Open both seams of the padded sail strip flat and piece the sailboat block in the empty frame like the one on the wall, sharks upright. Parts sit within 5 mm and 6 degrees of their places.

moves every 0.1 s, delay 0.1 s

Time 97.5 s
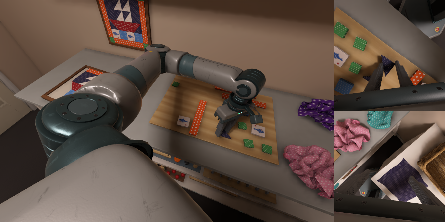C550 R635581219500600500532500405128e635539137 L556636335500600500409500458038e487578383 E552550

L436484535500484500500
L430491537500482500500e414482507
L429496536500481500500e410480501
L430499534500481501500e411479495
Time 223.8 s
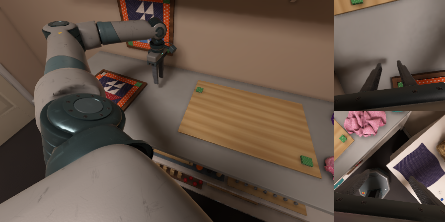C550 R635581219500600500532500405128e635539137 L493631414499600500458499409050e415557374 E552550

L580499489e566520524
L579499489e567518520
L577499490e571515517
L574499490
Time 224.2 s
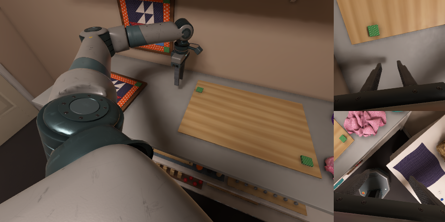C550 R635580219500600500532500405128e635539137 L524631410499600500458499409050e443566384 E552550

L566501490
L555502492501499499500
L539505494
L525506496
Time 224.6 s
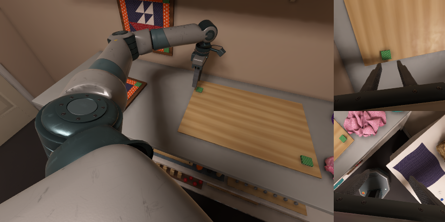C550 R635581218500600500532500405128e635539137 L544632408499600500458499409050e462570386 E552550

L513507498
L505506499
hold
L499502499
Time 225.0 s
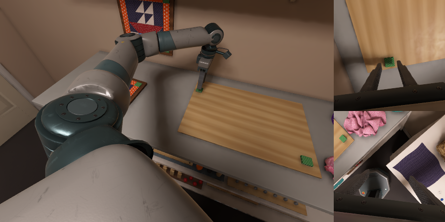C550 R635580218500600500532500405128e635539137 L547635407499600500458500409050e465571386 E552550

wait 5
L499499500
hold
L499500500
hold
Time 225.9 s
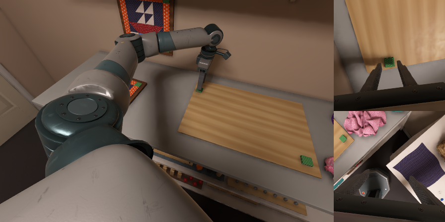C550 R635580218500600500532500405128e635539137 L547635407499600500458500409050e465571386 E552550

hold
hold
L499505499
L499512499
L499516499
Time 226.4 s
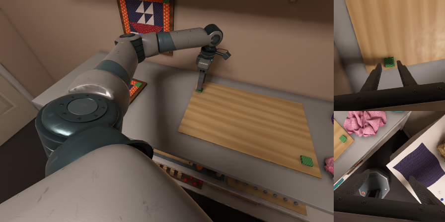C550 R635580218500600500532500405128e635539137 L547636407499600500458500409050e465572386 E552550

L499515499
L499510499
L499507499
hold
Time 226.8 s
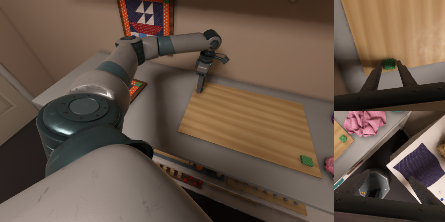C550 R635580218500600500532500405128e635539137 L547641407499600500458500409050e465574385 E552550

L500501499
L500500499
L500500499500500500480
hold
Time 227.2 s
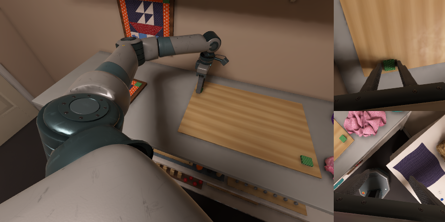C550 R635580218500600500532500405128e635539137 L547642407499600500458500409050e465574385 E552550

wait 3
L499499500500500500492
hold
hold
L498490500
L494481501
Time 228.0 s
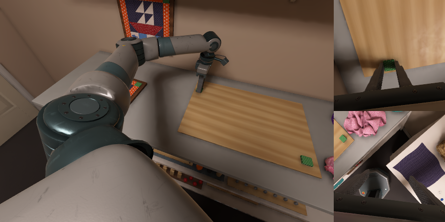C550 R635580218500600500532500405128e635539137 L547642407499600500458500409035e465574385 E552550

L479473505
L460473509
L440478516
L427485519
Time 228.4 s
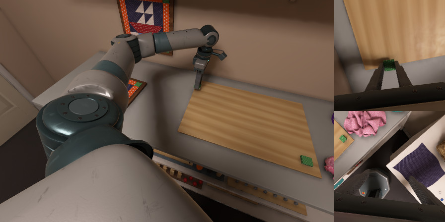C550 R635581218500600500532500405128e635539137 L541635409499600501458500409035e459571386 E552550

L420491521e436481490
L419495521
L419498521
L419499521
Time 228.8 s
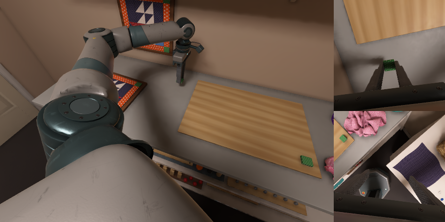C550 R635581218500600500532500405128e635539137 L516632416500600500458500409035e437565382 E552550

L418499521
L418498521
L418498521500501500500
L419498521
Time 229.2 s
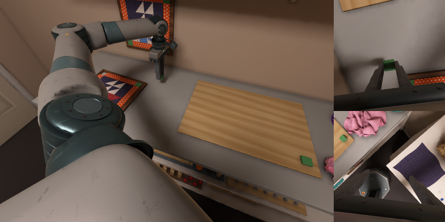C550 R635581219500600500532500405128e635539137 L488632424500600500458500409035e418558375 E552550

L419498521
L419498521
L419498521
L419498521
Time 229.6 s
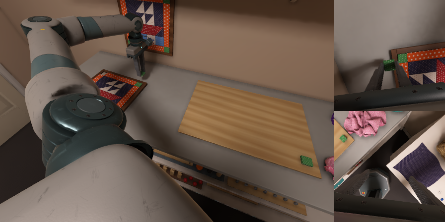C550 R635581219500600500532500405128e636539137 L456632432500600499457499410035e403550366 E552550

L418498521e484493488
L419498521
L420498520
L422499520
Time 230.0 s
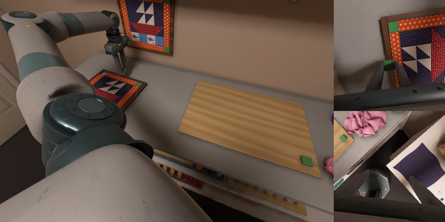C550 R635581219500600500532500405128e636539137 L431631439500600499458499409035e399548363 E552550

L430502517
L441505515
L459509510
L474510506
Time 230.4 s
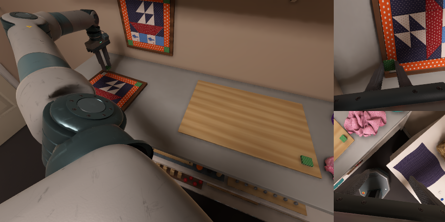C550 R635580219500600500532500405128e636539137 L405632447501600499458500409035e400549364 E552550

L487509502
L495506500
L499504499
L500502499
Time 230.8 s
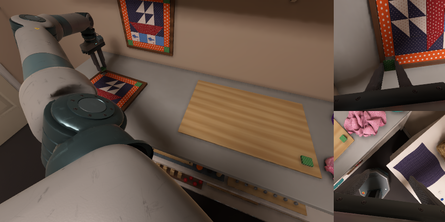C550 R635580219500600500532500405128e636539137 L400636448500600500458500409035e401550365 E552550

hold
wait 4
L500498498
hold
hold
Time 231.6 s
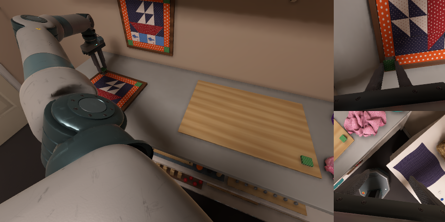C550 R635580219500600500532500405128e636539137 L400636448500600500458500409035e402550365 E552550

hold
L501502497500501500500
L501506497
L501508496
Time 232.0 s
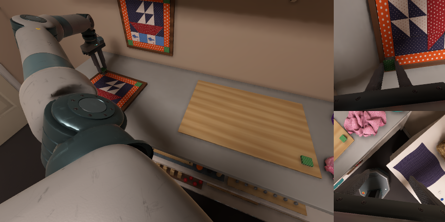C550 R635580219500600500532500405128e636539137 L400637448500600500457499410035e401550365 E552550

L501508495
L501506495
L501504495
L501503496
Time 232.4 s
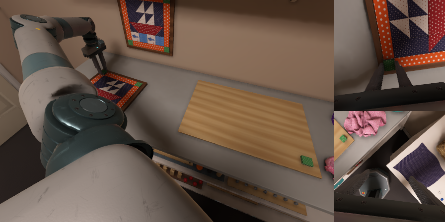C550 R635580219500600500532500405128e636539137 L400640446499600500457499410035e401550364 E552550

L500502498
L500501499
L500501499500500500510
L500500499500501500509
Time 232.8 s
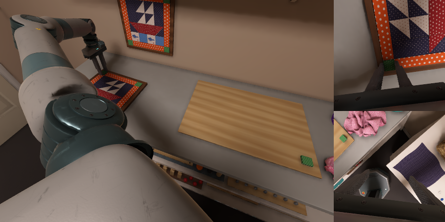C550 R635580219500600500532500405128e636539137 L400641446500600500457499410039e401550364 E552550

hold
hold
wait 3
L501489498
L505481496
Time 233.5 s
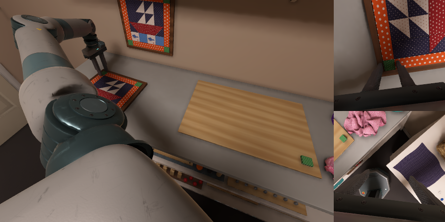C550 R635580219500600500532500405128e636539137 L400642446500600499456499410044e401550364 E552550

L518474488
L533474478501499500500
L548478469
L558484464500499500506
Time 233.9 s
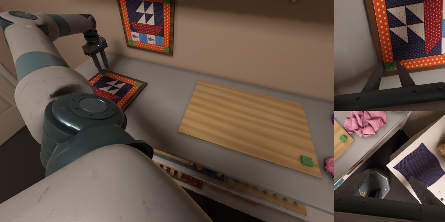C550 R635580219500600500532500405128e636539137 L406635443499600500456500410044e397546361 E552550

L565491460e489491488
L569496458e494497494
L570499457
L570499456499499499500
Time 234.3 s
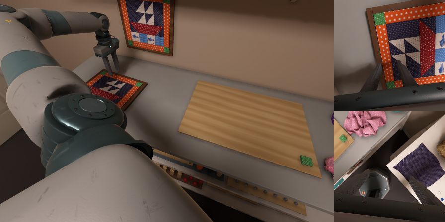C550 R635580219500600500532500405128e636539138 L427631431499600501457500410050e392542356 E552550

L570499456
L571499456
L571500456
L571500456
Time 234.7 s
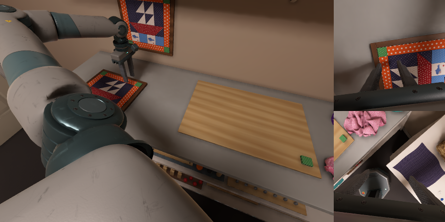C550 R635581219500600500532500405128e636539138 L454631414499600500458500409050e395543359 E552550

L570500456500499499500
L570500456
L570499457
L570499457499499500500
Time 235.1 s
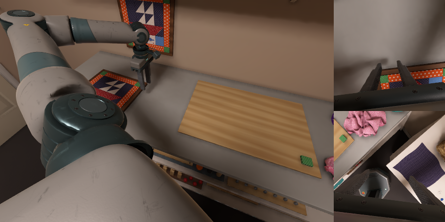C550 R635581219500600500532500405128e636539138 L478631399499600501458500409050e404550367 E552550

L569500457
L570500457
L569500457e561530529
L569499457
